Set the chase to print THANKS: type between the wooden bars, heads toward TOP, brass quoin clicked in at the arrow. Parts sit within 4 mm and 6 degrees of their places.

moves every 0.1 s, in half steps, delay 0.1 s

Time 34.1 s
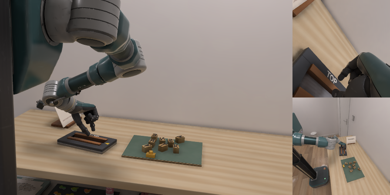C515 R450620561543590498539484591011t515530624i515565626m506545570r490542563l478540557e485540505

R497468497500500498500t500490500i500509500m500500502
R500444498m500500502
R507426498r500499501l501499501
R522414495
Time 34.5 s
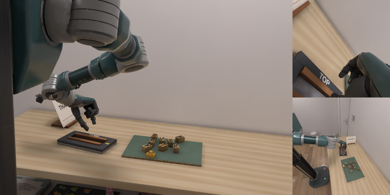C515 R450612561543590499539483591023t515521624i515573626m506545572r490542564l478540559e486537506

R539410493m500499501r500499501e558448498
R563424489r500499501e568442493
R586450487m500499501e576440484
R599474486
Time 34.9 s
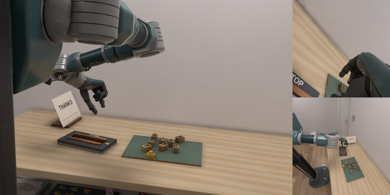C515 R460595559543590499538483591025t515520624i515574626m506544574r490540566l479539560e498525506

R605490486
R600496487
R590498486
R573498488
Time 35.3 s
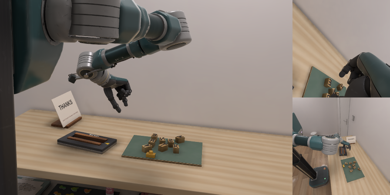C515 R482593557543590498539483591024t515520624i515574626m506544574r490540566l479539560e515518499

R556500492
R533500494
R511500497
R500498498
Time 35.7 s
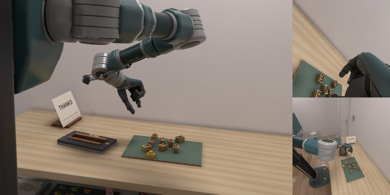C515 R492593555543590498539483591024t515520624i515574626m506543574r490540566l479539560e524516493

hold
hold
hold
R495504497499502504500
R489510493498504510500
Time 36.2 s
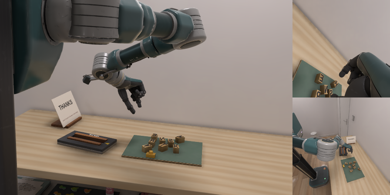C515 R492593555543590498539483591024t515520624i515574626m506543574r490540566l479539560e524515493

R485518488494506517500
R477524484492508525500
R471530478492510533500e508508492
R463534474490514541500e514508487
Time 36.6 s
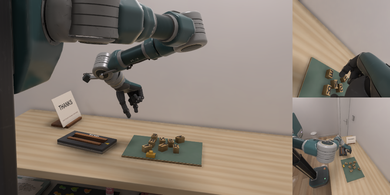C515 R488598552529595492545494589025t515520624i515574626m506543574r490540566l479539560e525517492

R454534472488518546500e514514485
R443532471487524552500e515520483
R433524470487530561500e515516483
R427514471485534566500e518516480
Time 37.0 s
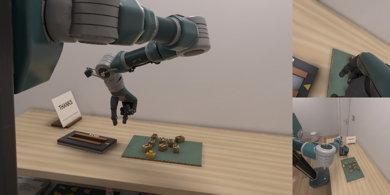C515 R477605546493598482556519581025t515519624i515574626m506543574r490540566l479539560e528520489

R420502473484540572500e521520474
R418488483483546576500e522522472
R419470494482552580500e522520471
R426452508481558584500e522520469
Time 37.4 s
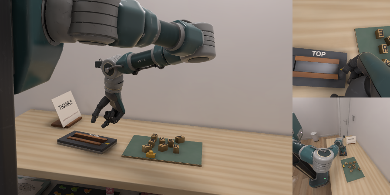C515 R458604542439577483557558558025t515519624i515574626m506543574r490540566l479539560e531524485

R436436523480566588500e523522465
R453424538477570589500e522524464
R473416549473572588500e519524466
R493418558471574588500e517524467
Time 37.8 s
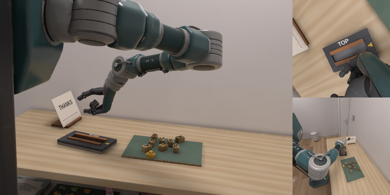C515 R446591548406533509534590528025t515519624i515574626m506543574r490540566l479539560e536528478

R516422566467576587500e514524469
R537430572467576587500e512526468
R547438576467578589500e502534478
R548450578466578591500
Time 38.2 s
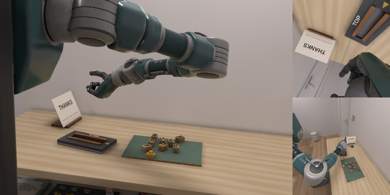C515 R451571566426479564472596500025t515519624i515574626m506543574r490540566l479539560e539532472

R555468576465580590500
R572492566463582590500
R589504554463582590500e479558486
R602508537465582588500e480558482
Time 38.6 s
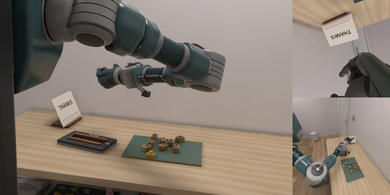C515 R468566583494474596421561511025t515519624i515574626m506543574r490540566l479539560e536541471

R609512520468580585500
R607522503473578582500
R600536488474574578500
R589548473473570574500
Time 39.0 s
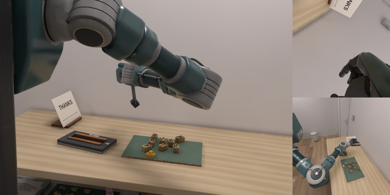C515 R493571586554512584416515552025t515519624i515574626m506543574r490540566l479539560e533551467

R578554460475566566500e482538481
R564556450476562560500e483538479
R551556447478558554500e484534481
R541550446480552546500e486526484
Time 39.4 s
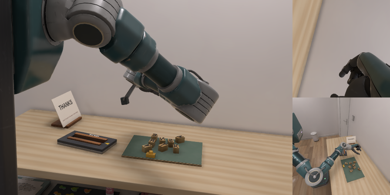C515 R510584576569554547447494584025t515519624i515574626m506543574r490540566l479539560e530558462

R528546447481546541500e487522486
R521540452483540535500e491518487
R513534456484534529500e492516490
R510526461488526522500e494512492
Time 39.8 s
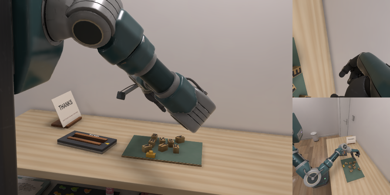C515 R517595565560578517478495597025t515519624i515574626m506543574r490540566l479539560e528563459

R506518470490520516500e496508493
R503510480493514511500
R501504490
hold
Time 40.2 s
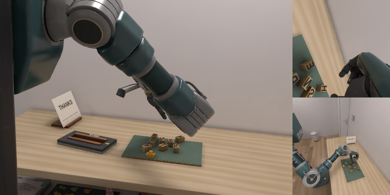C515 R518599559553585505491500600025t515519624i515574626m506543574r490540566l479539560e527565457

R496498499500500500500
R496498499
hold
R499504498
R500520498
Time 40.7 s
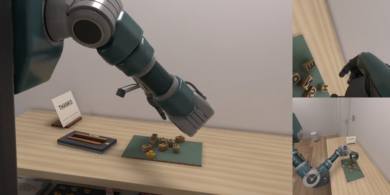C515 R518599559553585505491500600025t515519624i515574626m506543574r490540566l479539560e526565457

R501538496
R499552496
R497556497
R496550499
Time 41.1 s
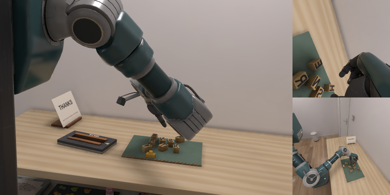C515 R518606558553585504491500600025t515519624i515574626m506543574r490540566l479539560e525567456

R498534500
R499516498
hold
hold
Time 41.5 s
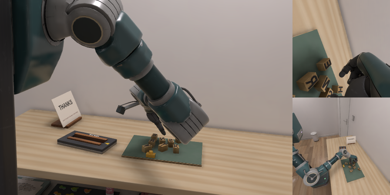C515 R518614559553585505491500600025t515519624i515574626m506543574r490540566l479539560e523569455

hold
hold
R498518500
R498538500499500498500
R496544499
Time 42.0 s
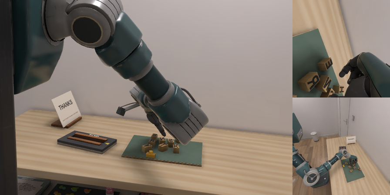C515 R518617559553585504491500600025t515519624i515574626m506543574r490540566l479539560e523570455

R499534498
R497518497
R497506497
hold
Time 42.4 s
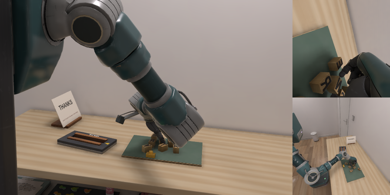C515 R518623558553584504491501600025t515519624i515574626m506543574r490540566l479539560e520572455

hold
Rt500503500i500496500
Rt500505500i500494500
Ri500494500
Rt500504500i500494499
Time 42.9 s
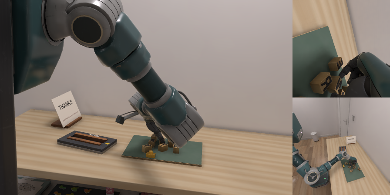C515 R518623558553584504491501600019t515523624i515570626m506543574r490540566l479539560e520572455

Rt500504500
Rt500503500i500495499
Rt500507498i501492498m500500498r500500498l500501498
Rt500511497i501488497m500500497r500500497l501500497
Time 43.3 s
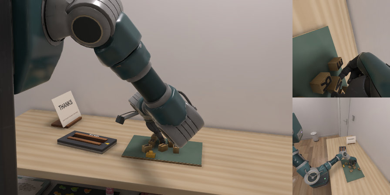C515 R518623559553584504491501600017t515524625i515568625m506543574r490540566l479539560e520572455

R498494500m500500497r500500497l501500497
R499478498t501511497m500500497r500500497l501500497
R494460499t501511498m500500497r500500497
R474452497500502500500m500500497r500500497l500500498
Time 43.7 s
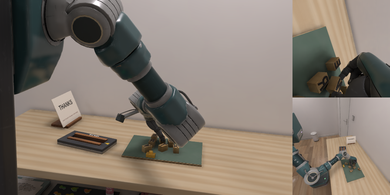C515 R518620558554584504491501600016t515525624i515567625m507544570r490540562l479539556e521571455

R447454499498506500500m500500497r500500497l500500498
R418468500496514499500
R401482501494520500500m500500497r500501497l500501498e440520549
R393494499494522500500e427520551
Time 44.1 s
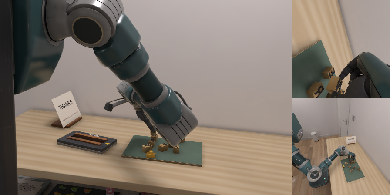C515 R506613558553585499498502600016t515524624i515567625m507544567r490540559l479540554e517572459

R393498499494522499500e419516551
R391500497494522499500m500501498r500501499l500501499e413514550
R391498499494522500500e410508551
R393498499494522500500
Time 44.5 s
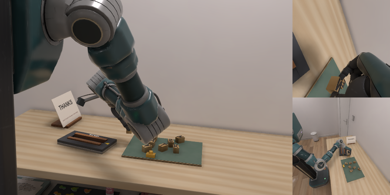C515 R484612558552584487514507599016t515525624i515567625m507544564r490541557l478541552e501576469

R393498499494522500500r499501499l500501499
R393498497494522500500
R395500498494522500500e412478546
R403502498494518500500e432466549
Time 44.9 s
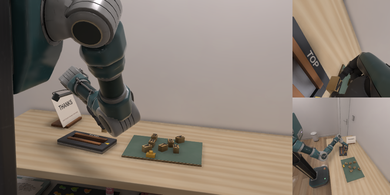C515 R461612558548584475530511595016t515525624i515567625m507545563r490542556l478542551e481576479

R418506500496514501500e447462544
R440512499498510501500e464468534
R460516496e478478521
R480512497e491488510
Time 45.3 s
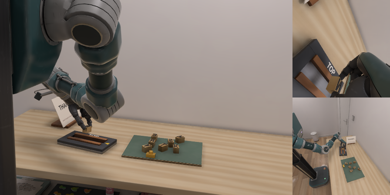C515 R446615558546583468539514591016t515525624i515567625m507545563r490542556l478542551e469569487

hold
hold
hold
R502512499499500504500
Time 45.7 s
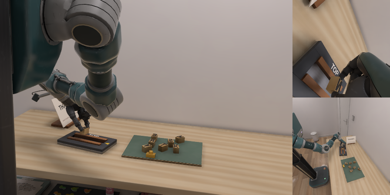C515 R444616558545583468539514591016t515525624i515567625m507545563r490542556l478542551e468568489

R502522499499498506500e510500502
R502522499e511496505
R502514500e506492508
R500508502e502490509
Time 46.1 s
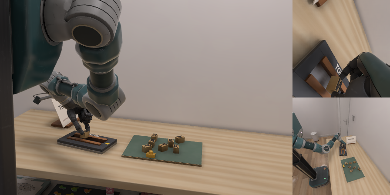C515 R445620558543584467538516591016t515525624i515567625m507545563r490542556l478542551e469568489

R499502504502500500500e504490509
R500500500509500498500e511494507
R500506494516500494500e516498502
R498512491518500492500
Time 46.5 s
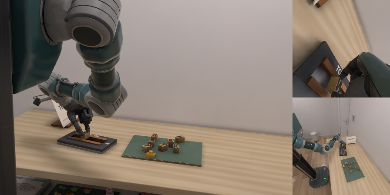C515 R445621558544585471538512592017t515524624i515566625m507545563r490542556l478542551e471566490

R496514493516500494500e506502500
R497510495
Rt500512497r500501500
R499502498500500500500
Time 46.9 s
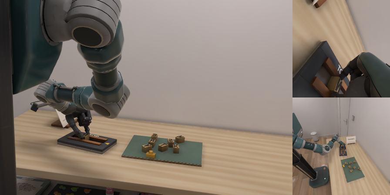C515 R445623558547585479538502592017t515524624i515566625m507545563r490542556l478542551e473567490

hold
Rt500509498i501492498
Rt500503500i500497500
Rt500499500i500501500e500492506
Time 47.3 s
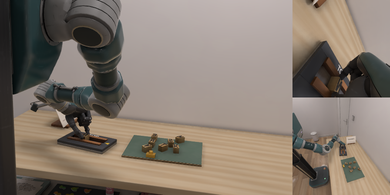C515 R445623557548585479538502592017t515524624i515566625m507545563r490543556l478542551e473567490

Rt500499500i500502500
Rt500499500i500502500
Rt500498500i500503500
Rt501497500i500505500
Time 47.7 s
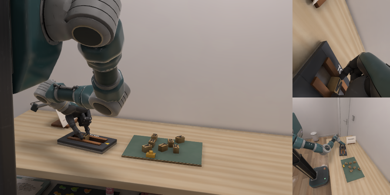C515 R445623558548585479538502592020t514521624i515567625m507545563r490543556l478542551e473566490

Ri500506500
Rt501497500
Ri500504501
Ri500503501
hold
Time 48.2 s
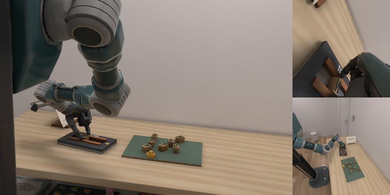C515 R445623558548585479538502592025t515518624i515571625m507545563r490543556l478542551e473566490

R500498498e504492507
R500482498t500502500e510488511
R506462500e518488511
R531454500500492500500m500499504r500500503l500499501e547490504
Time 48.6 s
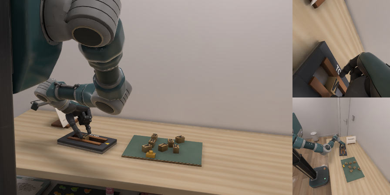C515 R445622558548585479538502592026t515518624i515573626m507545563r490543556l478542551e475565491

R564458502500484498500t500501500i500499500m500498507r500499504l501498505e580490496
R590472502500476498500m500498507r500497505l500499503e603490485
R602486505499468498500m499500506r500498505l501498505e611494469
R608496505499464498500m499501504r500500504l501499504
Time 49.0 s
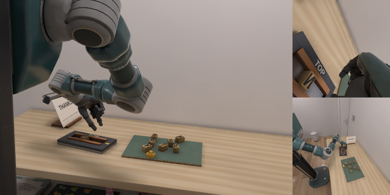C515 R459613559551585486525501597023t515520624i515573626m507542570r490541561l478540554e490563490

R608500505500464498500m500500502r500501503l501499504
R608500505502464499500m500501502r500500502
R608500505500462500500r500500502l500500502
R608500505500462500500l500500501
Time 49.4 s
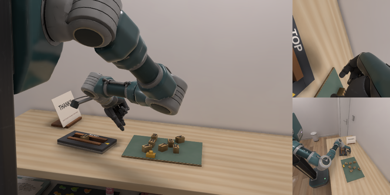C515 R483613561554584500498501600024t515520624i515573626m506543573r490541565l479539559e513560480

R608498505502464499500r500499501e586454446
R606498505502464499500
R608498507500462498500
R608500507500462500500
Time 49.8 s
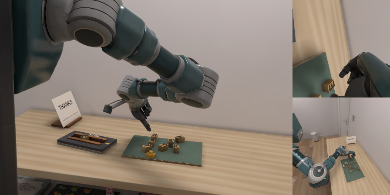C515 R506613562553584515472501596024t515520624i515573626m506544574r490540566l478539560e532551469

R608500507502464500500
R600502505502470500500
R588502504502476500500
R565504504502484500500
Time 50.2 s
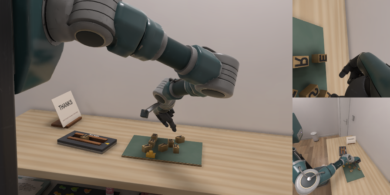C515 R528613564548584527449501586024t515520624i515573626m506544574r490540566l478539560e542541460

R545506503e507478506
R520506501
hold
hold
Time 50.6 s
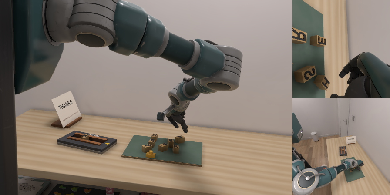C515 R537615566546583530445500584024t515520624i515573626m506544574r490540566l478539560e544536460

hold
hold
hold
R495500497
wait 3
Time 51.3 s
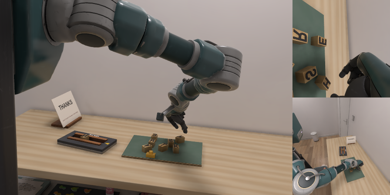C515 R536615565546584530445500584024t515520624i515573626m506544574r490540566l478539560e544537460

R499520498t500505500i500495500
R499538498
R497544497t500501500i500498500
R496532499t500505499i501494499m500500499r500501499l500500499
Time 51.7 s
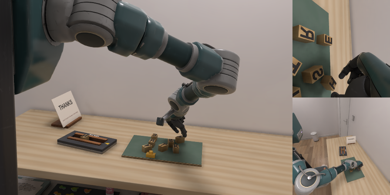C515 R536620565546584530445500584018t515524624i515569626m506544574r490540566l478539560e543539461

R496518499t500502500i500499500m500500501r500501500l501500500
Rm500500501
Rm500500501r500500501
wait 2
R499498498
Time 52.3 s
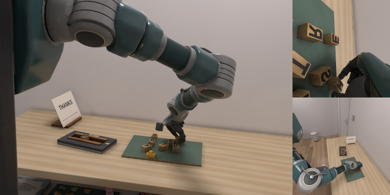C515 R536624565546584530445500584016t515526624i515568626m506544574r490540566l479539560e541542461

hold
R500496498
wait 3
Rt500505500i500494500
hold
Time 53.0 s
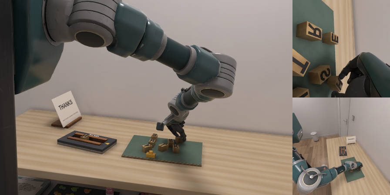C515 R537624565546583530445500584016t515526624i515568626m506544574r490540566l479539560e541542461

Rt499505500i500494500
Rt500504500i501493500
Rt500500499i500497499
Rt501505499i501494498m500500499r500500499l500500499
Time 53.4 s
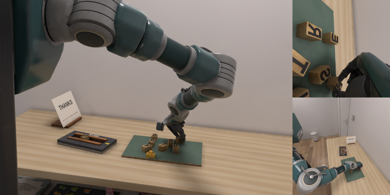C515 R537624565546583530445500584009t515530625i515563626m506544574r490540566l479539560e541542461

Rt501510497i501491496m500500497r500500497l500500498
Rt501513497i502489497l500500497
R497488497m500500497r500500497
R497470497m500500497r500500497l501501497
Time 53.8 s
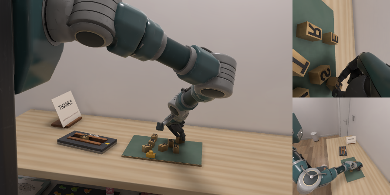C515 R537624565546584530445500584007t515530624i516561625m506544572r490540564l479539558e541542461

R486454497500498500500i501489496m500500497r500500497
R465448493500496500500m500500497r500500497l501501498
R441456487498490500500m500500497r500500497l500500498
R418474483498484501500
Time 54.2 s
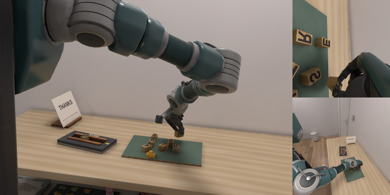C515 R534616565546584531444500583007t515531624i515561625m506544569r490540561l479540555e543538460

R404488480497480503500m500500497r500501497l500500498
R398496480497478505500
R398498480495476505500m500500497l500501498
R398498480495476505500e493494521
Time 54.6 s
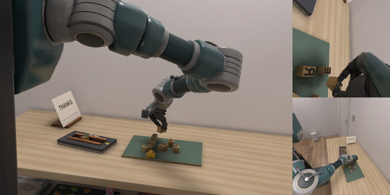C515 R515612561539585535434500575007t515531624i515561625m506544565r490541557l479540552e544537459

R398500480495476503500m500501498r499501499l500501499
R398500480495476503500
R400498480495476503500
R400498480497476505500r500502499
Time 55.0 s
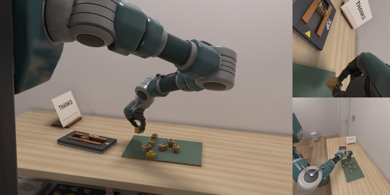C515 R494613558531587538422501562007t515531624i515561625m507545563r490542556l478541551e541538464

R398500480495478505500
R398500480495478503500
R404502481496478501500
R415504484498482501500
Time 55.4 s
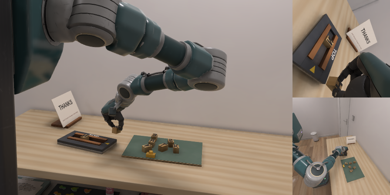C515 R472613554522589539412500548008t515531624i515561625m507545563r490543556l478541551e537540471

R433508487498488501500e474508528
R452516488498494501500
R471514493
hold
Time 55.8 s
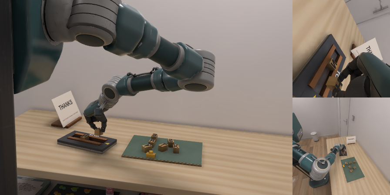C515 R458615552517590539408500539007t515531624i515561625m507545563r490543556l478541551e531542476

R496500499
hold
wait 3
R496500499
Rt502512496i502490497
